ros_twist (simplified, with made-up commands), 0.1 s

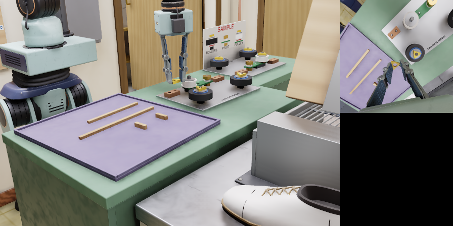R 538 129 106, 1 0 -100, 47 88 0, 27. Base. Camera 1318 -659 417, -67 65 -36, 71 71 -4

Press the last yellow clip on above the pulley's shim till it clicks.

twist: {linear: {x: -0.103, y: 0.201, z: -0.001}, angular: {x: 0.00, y: -0.02, z: -0.07}}
gripper: {position: 0.016}
cmd_vel: {linear: {x: 0.000, y: 0.000}, angular: {z: 0.00}}
